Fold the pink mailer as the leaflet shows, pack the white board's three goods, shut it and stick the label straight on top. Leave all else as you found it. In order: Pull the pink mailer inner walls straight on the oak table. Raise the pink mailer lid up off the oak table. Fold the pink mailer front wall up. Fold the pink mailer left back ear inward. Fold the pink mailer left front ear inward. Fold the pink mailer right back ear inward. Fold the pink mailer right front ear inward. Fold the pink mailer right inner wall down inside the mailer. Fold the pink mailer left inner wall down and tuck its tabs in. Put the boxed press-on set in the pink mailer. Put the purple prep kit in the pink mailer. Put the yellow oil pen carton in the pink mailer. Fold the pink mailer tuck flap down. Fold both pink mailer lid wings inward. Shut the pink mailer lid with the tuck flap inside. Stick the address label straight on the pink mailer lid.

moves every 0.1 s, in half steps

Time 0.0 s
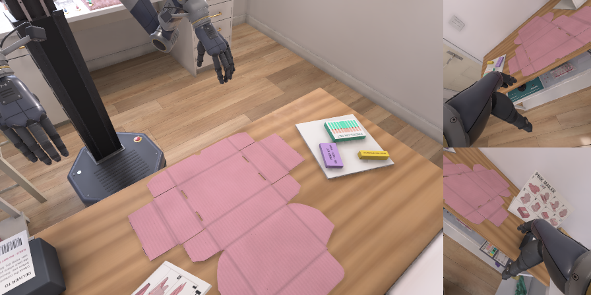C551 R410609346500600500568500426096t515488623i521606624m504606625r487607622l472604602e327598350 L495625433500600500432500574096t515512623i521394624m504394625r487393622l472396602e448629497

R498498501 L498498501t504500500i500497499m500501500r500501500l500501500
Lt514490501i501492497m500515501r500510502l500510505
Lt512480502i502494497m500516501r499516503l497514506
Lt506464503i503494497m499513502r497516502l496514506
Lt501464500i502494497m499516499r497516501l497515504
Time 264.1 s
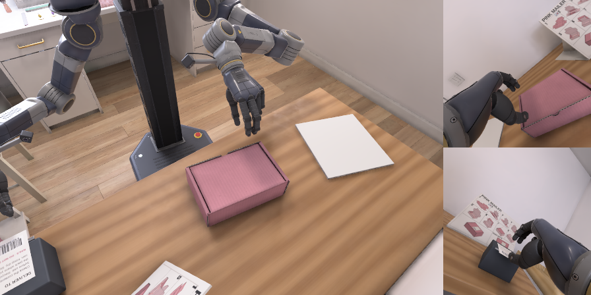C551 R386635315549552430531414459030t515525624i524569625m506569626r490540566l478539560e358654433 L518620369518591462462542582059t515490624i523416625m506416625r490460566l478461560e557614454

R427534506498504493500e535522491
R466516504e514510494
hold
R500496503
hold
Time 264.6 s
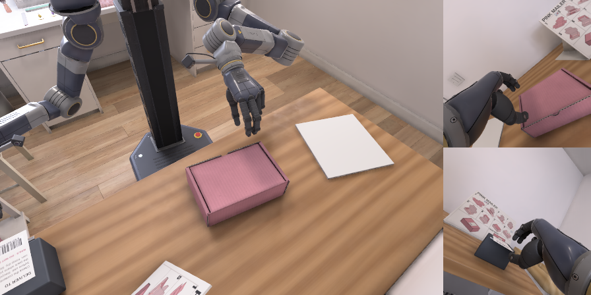C551 R376639316550550429528413459030t515525624i524569625m506569626r490540566l478539560e362657432 L518620369518591462462542582059t515490624i523416625m506416625r490460566l478461560e557614454

R510506492
R531522472
R543528458500502500500
R539520460
R531508466
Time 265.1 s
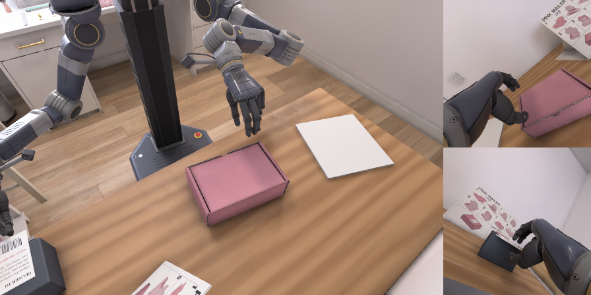C551 R384645307549550429528413458030t515525624i524569625m506569626r490540566l478539560e365658427 L518620368518591462462542582059t515490624i523416625m506416625r490460566l478461560e557614454

R527500468
R519498474 L500498503
Re495494490
R503498500
hold
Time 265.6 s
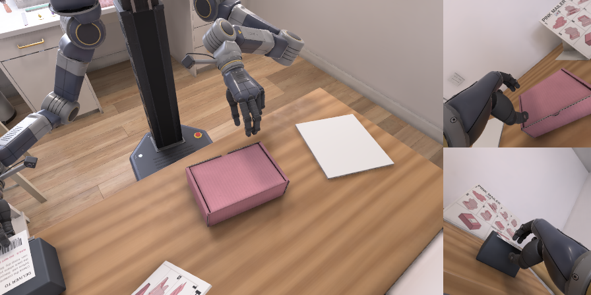C551 R387645302549550428528413458030t515525624i524569625m506569626r490540566l478539560e365656422 L518620368518591462462542582059t515490624i523416625m506416625r490460566l478461560e557614454

hold
R500498503
Rt500504500i500497500m500496500
Rt500506500i500495500m500494500
Ri500495500m500494500
Rt500505500i500495500m500494500
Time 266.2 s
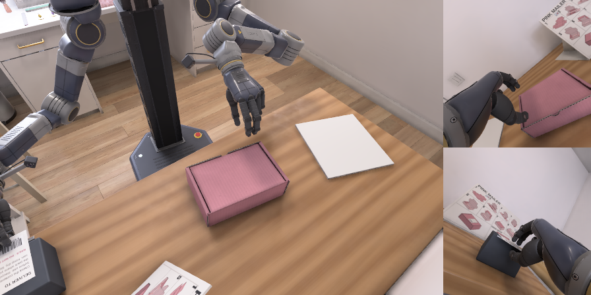C551 R387645302549550428528413458019t515530624i524564625m506563626r490540566l478539560e365656422 L518620368518591462462542582059t515490624i523416625m506416625r490460566l478461560e557614454

Rt500504500i500495500m500494500
Rt500504500i500495500m500494500
Rt500504500i500495500m500494500
Rt500504500i500495500m500494499
Rt500505500i500495500m500499499
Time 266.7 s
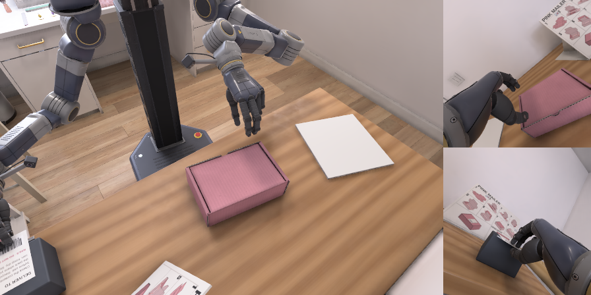C551 R387644302549550428528413459005t516536624i524556626m506556626r490540566l478539560e365656422 L518620368518591462462542582059t515490624i523416625m506416625r490460566l478461560e557614454

Rt499505500i500494500
Rt499505500i500499500
Rt500501500i499497499m500499500
Rt501506498i499495498m500497499r500500499l500500499
Rt501511496i498492497m500494498r500500497l501500497
Rt502514494i498490496m500493496
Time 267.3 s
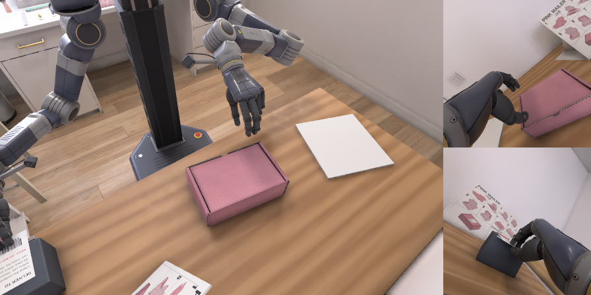C551 R387644302549550428528413459001t515539625i524555626m506556625r490540566l478539559e365656422 L518620368518591462462542582059t515490624i523416625m506416625r490460566l478461560e557614454

Rt501513495r500500497l501501497
Rm499492496r500500497l501500497
Rt501511496l500500498
Rr500500497l500500498
Rm499493497l500500498
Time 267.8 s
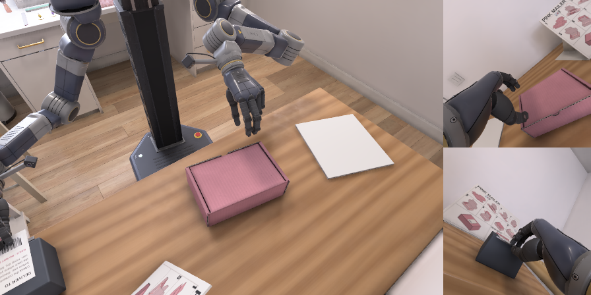C551 R387644302549549428527413459000t515542624i524554626m506555625r490540560l479540555e365656422 L518620369518591462462542582059t515490624i523416625m506416625r490460566l478461560e557614454

Rr500501497l500501498
hold
Rr500501498l500501498
R500502503
R497494506
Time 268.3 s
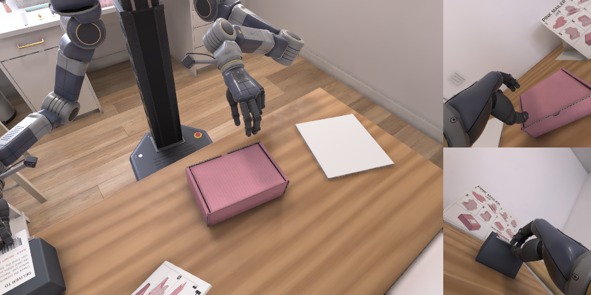C551 R387644302549549428527413459000t515542624i524554626m506555625r490541557l478541552e365656422 L518620368518591462462542582059t515490624i523416625m506416625r490460566l478461560e557614454

R495484512r500501499l500501499
R491474516
R487464520
R489456517t503510496r499501499
R496450510e477484501
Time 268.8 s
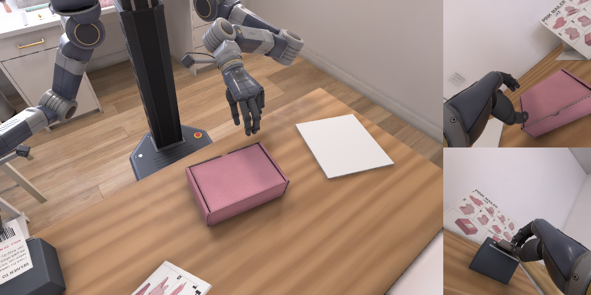C551 R385636306549550428528413459000t515542624i524552625m506553624r490542556l478542551e362655424 L517620369518591462462542582059t515490624i523416625m506416625r490460566l478461560e557614454

R496444510e473480500
R491440516e473482503
R483438531e474484511
R472440542e474486520
R482462532
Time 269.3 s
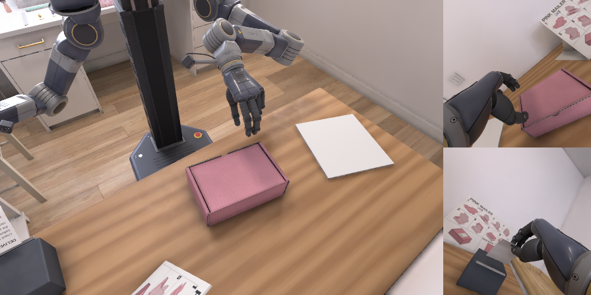C551 R380620312548550428528413458000t515542623i524552625m506553624r490543556l478542551e355651427 L518620369518591462462542582059t515490624i523416625m506416625r490460566l478461560e557614454

R494486513
hold
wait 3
R502498504
hold
R503498503
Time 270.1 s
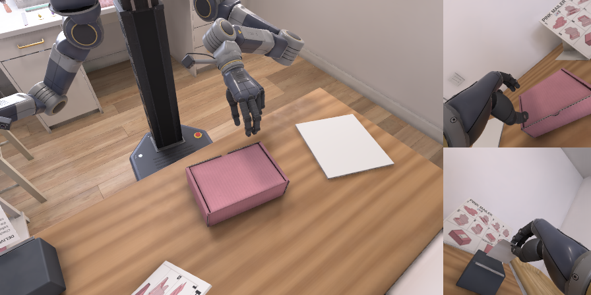C551 R381620313549550428528413458000t515542623i524552625m506553624r490543556l478542551e354650427 L518620368518591462462542582059t515490624i523416625m506416625r490460566l478461560e557614454

hold
hold
hold
R544494508e517512499 L518502522500494500500
R590490514e531524499 L536506544501488501500
R608486518e527520500 L542508552503486503500
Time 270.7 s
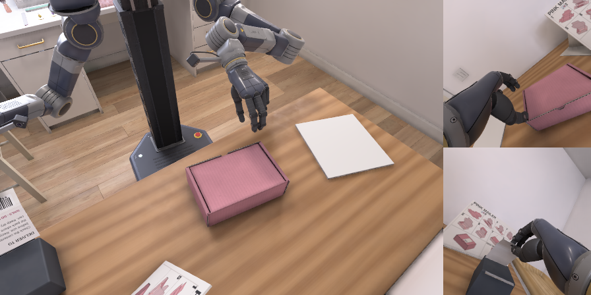C551 R393619314549550428528413458000t515542623i524552625m506553624r490543556l478542551e358653427 L523621374519591464457541580059t515490624i523416625m506416625r490460566l478461560e559615458

R606486518e515512498 L542508552503486503500
R603490515e511506494 L539508549503486503500
R603490515e509502487 L539508549503486503500
R603488515 L539508549503486503500
R604488516 L539508549503486503500
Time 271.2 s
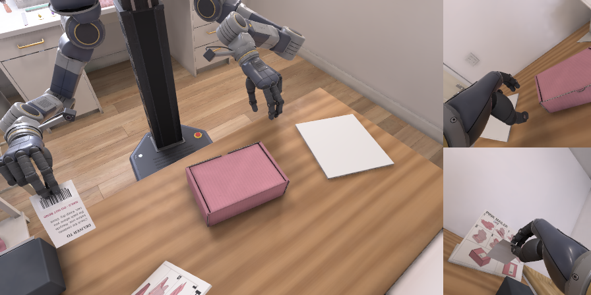C551 R419616317549550428528413459000t515542623i524552625m506553624r490543556l478542551e361655424 L533624387521592468446538575059t515490624i523416625m506416625r490460566l478461560e562619470

R604490516 L539508549503486503500e509508543
R603490515499502499500 L541508550503486503500e508506548
R601490514 L541508550503486503500e504506547
R600490515 L539508549503486503500
R600490518 L539508549504486501500
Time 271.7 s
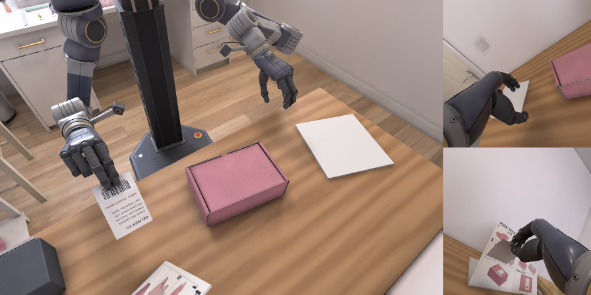C551 R451613322549549428527413459000t515542623i524552625m506553624r490543556l478542551e379661416 L545627401523594474435535567059t515490624i523416625m506416625r490460566l478461560e564622484

R599492522499502499500 L540506548504486501500
R598500532496504499500 L538508548503486503500
R594506545494506497500 L539508549503486503500e494510551
R589508554493508496500 L539506549503486503500e494504551
R585510558491508495500 L539508549503486503500e490508550
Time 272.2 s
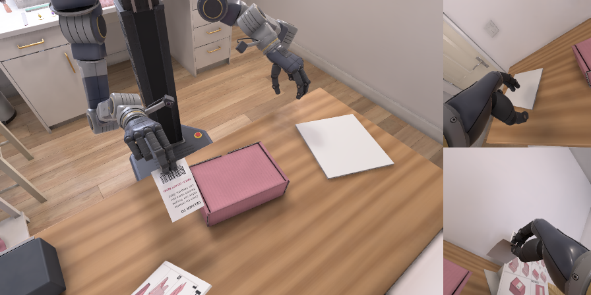C551 R478614332547545424523411461000t515542623i524552625m506553624r490543556l478542551e399665417 L557629415524595480425531559059t515490624i523416625m506416625r490460566l478461560e563625498

R584514563491508498500 L538508548503486503500e488510549
R584514563491510498500 L538508548503486503500e485508546
R584514560491510495500 L538506548503486503500e485508546
R585512561491508495500 L538506548503486503500e482508543
R584510563490508496500 L538508548504486501500e481508542
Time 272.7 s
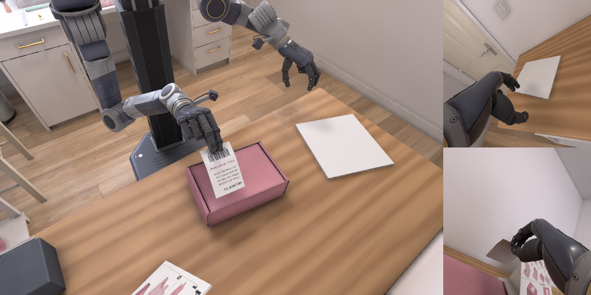C551 R502618349542538417517407466000t515542623i524552625m506553624r490543556l478542551e411666422 L568631428523596486417527549059t515490624i523416625m506416625r490460566l478461560e558628512

R576508559491508495500 L535508545504486501500e482506538
R546504536 L520504529
R512500511499502499500
hold
R496500499
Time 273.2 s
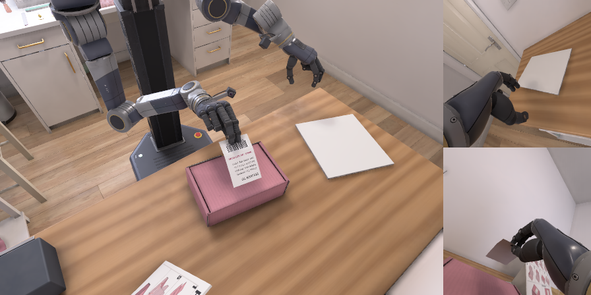C551 R510619355539534415514406469000t515542623i524552625m506553624r490543556l478542551e418664420 L572632433523597488415526545059t515490624i523416625m506416625r490460566l478461560e556629517

hold
L499498501
hold
R496500499
hold
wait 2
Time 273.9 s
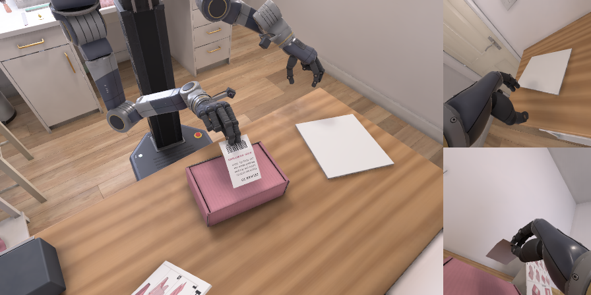C551 R510619355540534415514406469000t515542623i524552625m506553624r490543556l478542551e417664420 L572632433523597488415526545059t515490624i523416625m506416625r490460566l478461560e556629517

R496506502 L480496460503522500500t500492500i500509500m500509500
R496514502 L461494418507544501500t500488500i500512500m500512500
R496518502 L456494403510552501500t500488500i500512500m500512500e534472442
R496516502 L457494404510554501500t500490500i500509500m500506500e530470443
R497516503501500501500 L457492404507554501500t500497500i500504500m500505500e524474438
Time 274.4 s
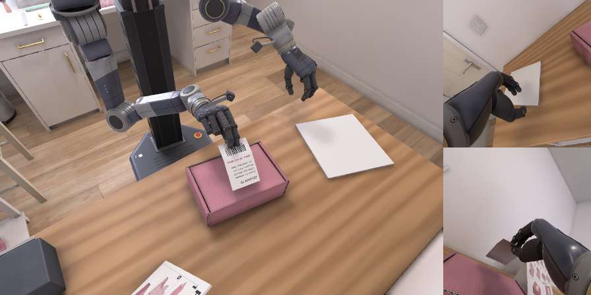C551 R510623355540534415514406469000t515542623i524552625m506553624r490543556l478542551e416665422 L563632413518598488437521575033t515477625i523430625m506429626r490460566l478461560e562624505

R497516503 L457492404507554501500t500497500i500503500e520476434
R497518503 L457494404508554500500t500498499i500501500m500503499r500500499e516472428
R496518502 L456494403507554501500t500489498i500505499m500505498r500500498l501499498
R496516502501500501500 L456492403507554501500t500497499i500501500m500502499r500500499l501500500
R496516502 L456492403507554501500t500493498i500503499m500503499r500500498l500500499
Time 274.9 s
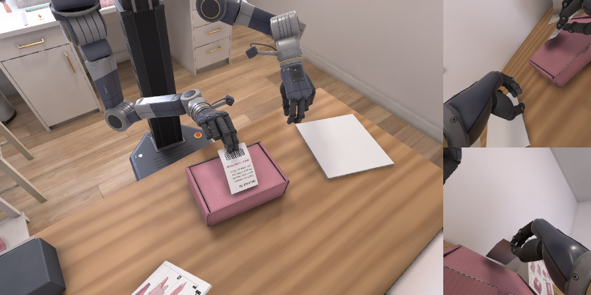C551 R510628356539536415515407468000t515542623i524552625m506553624r490543556l478542551e414665423 L552630387510599490482512598019t515469623i523434625m506435624r490460565l479461559e566616484

R496516504503500500500 L456494403507554501500t500504501i500498501m500497501r500500501l500500501
R496516504504500501500 L457494404507554501500
R496514504506500503500 L457494404507554501500
R495514506506500503500 L457494404507554501500
R495514506506500503500 L457496407508550500500e451460393
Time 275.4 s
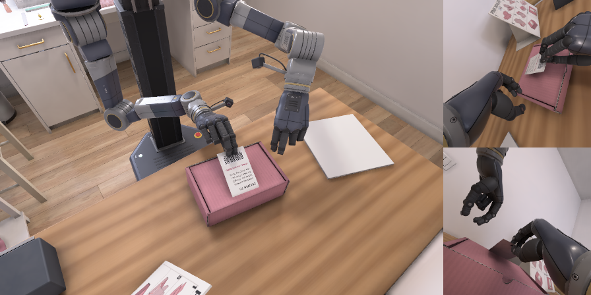C551 R509633357538540417517408464000t515542623i524552625m506553624r490543556l478542551e413666425 L540629360504600495533503594025t515473624i523432626m506432625r490460566l479461560e560608457

R496514504509500502500 L456496411507546501500e438456392
R496514504510500504500 L444504430504534501500e439472415
R496514504512500505500 L431516451501520499500
R497514506512500505500 L425524464499508499500
R497514506512498505500 L422528473
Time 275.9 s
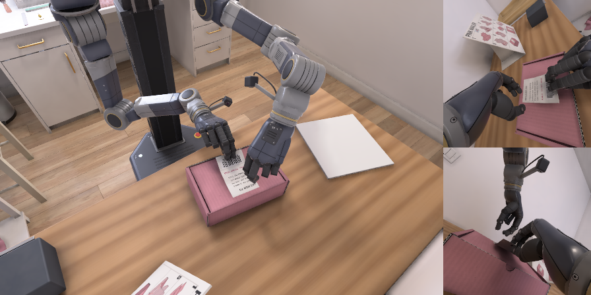C551 R509638358537549421520413455000t515542623i524552625m506553624r490543556l478542551e413666426 L523632342503600498558500582025t515473624i523432626m506432625r490460566l479461560e545603436

R496508504507500504500 L448536485
R497502503503500503500 L480546498
L496540504
L499528507e505514507
L495516512e509504508
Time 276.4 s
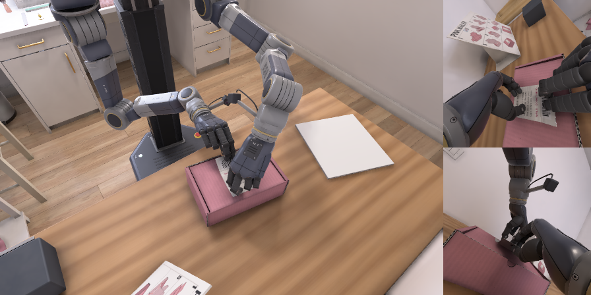C551 R508639358536553423523415452000t515541623i524552625m506553624r490543556l478542551e413666426 L516642340503600497557501582025t515473624i523433625m506432625r490460566l479461560e544608436

L492516520t500501500e509512511
L490516523e509516514
L490516526t502503501i501500500
L492516520
Lt504505502
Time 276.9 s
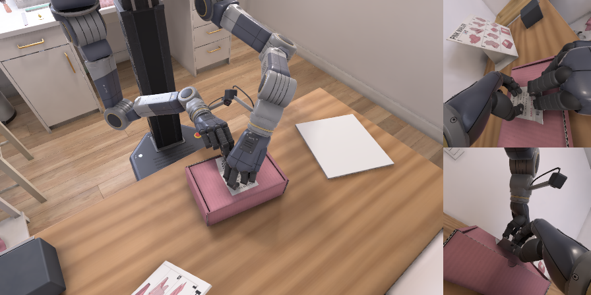C551 R508639358536553423523415452000t515541624i524552625m506553624r490543556l478542551e413666426 L515642344503600496557501582023t512471623i524433625m506432625r490460566l479461560e546610439

Li501499500
Lt505506502
hold
Rt502508497i498495498m500497498 Lt505507502i500499501
Rt501502499i500499499m500499499
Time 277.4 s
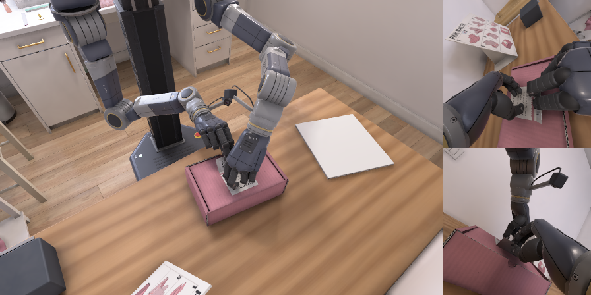C551 R508639358536553423523415452000t515541624i523552625m506553624r490543556l478542551e413666426 L514642344503600497557501582023t513471624i524434625m506432625r490460566l479461560e546610439

Rt500499500i500501500m500501500 Lt506508501
Rt500498500i500503500m500503500 Lt506508501i500498501
Rt500497500i500504500m500504500 Lt506508501
Rt500496500i500506500m500505500r500500501 Li500497501
Rt500494500i500507501m500506501r500497503l500499501 Lt502505501
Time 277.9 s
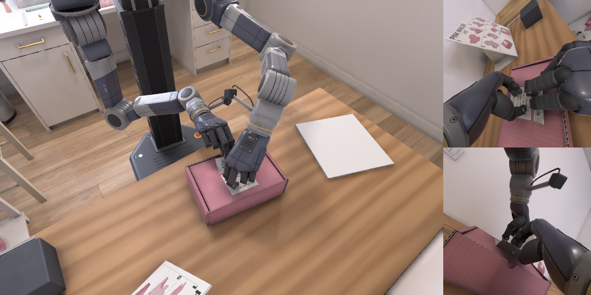C551 R508639358536553423522415452007t515535624i524558625m506558624r490542556l478542551e413666426 L514642344503600497557501582027t517475625i523434626m506432625r490460566l479461560e546610439

Rt500493500r500498506l501498505
Rt500494500r500499504l501499504 Li501497500
Rt500495501m500502501r500500506l501499506 Lt501504500
Ri500501500r500501504 Lt500503500i501497500
Rl501499503 Li501497501
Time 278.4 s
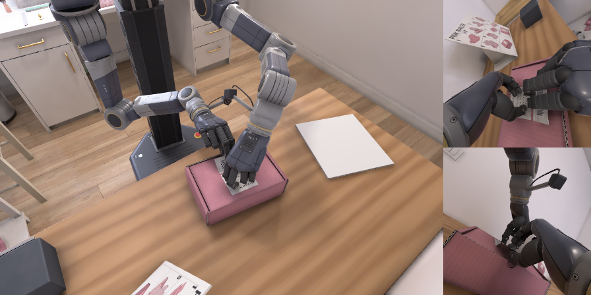C551 R508639359536553423523415452019t515528625i524562626m506562625r490541564l479540558e413666426 L514642345503600497557501582028t517475624i524433625m506432625r490460566l479461560e546610439

Rt501500500r500500502l500500501 Lt498497500i500501500m500501500
Rl500500501 Lt499491499i499503500m500504499r500499498l500500498
Rt501501500 Lt499486497i499506499m500506498r500500497
Rt500501500 L500516503t500486496r500500497l501500497
Rt500501500 Lt499505501i501499500m500497501r500500499l501500500
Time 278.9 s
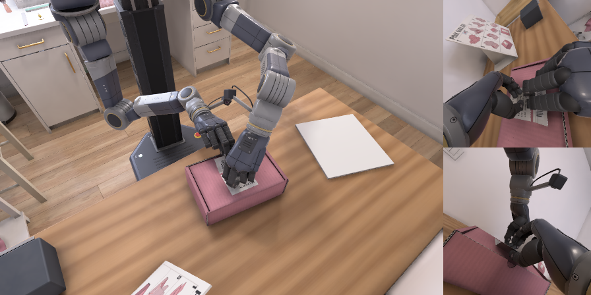C551 R508639358536553423523415452018t515530624i524562626m506562626r490540566l478539559e413666426 L514642344502600496557502582011t516463621i523436624m506438623r490460563l479461557e546610439

R497496503506500503500t500501500 Li501497501m500495502r500500502l500500502
R495492509516500506500 Li501496501l500500502
R492490517517500508500 Lt499507502r500500502l500500502
R491492524512500505500t499502500 Lt499507502m500498501
R490492526507498504500 Lt497507501i501496501
